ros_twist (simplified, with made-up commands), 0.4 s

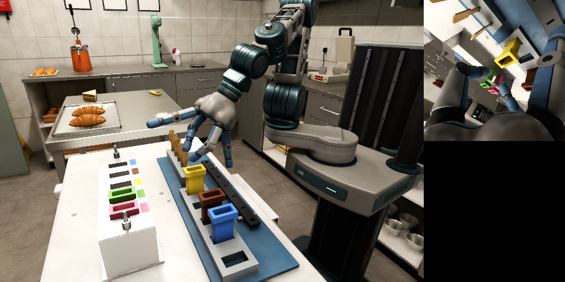R 521 -91 1012, 58 -9 -81, 16 99 1, 36, tips 0 -27 157, 124 0 139, 0 27 157, -124 0 139. Base. Camera 776 420 1297, -48 -77 -41, -85 53 0

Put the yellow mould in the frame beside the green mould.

twist: {linear: {x: -0.022, y: -0.003, z: -0.050}, angular: {x: 0.00, y: 0.00, z: 0.00}}
gripper: {position: 0.036}
thumb: {thumb_x: 0.000, thumb_y: 0.000, thumb_z: 0.000}
index: {index_x: 0.000, index_y: 0.000, index_z: 0.000}
middle: {middle_x: 0.000, middle_y: 0.000, middle_z: 0.000}
ring: {ring_x: 0.000, ring_y: 0.000, ring_z: 0.000}
cmd_vel: {linear: {x: 0.000, y: 0.000}, angular: {z: 0.000}}
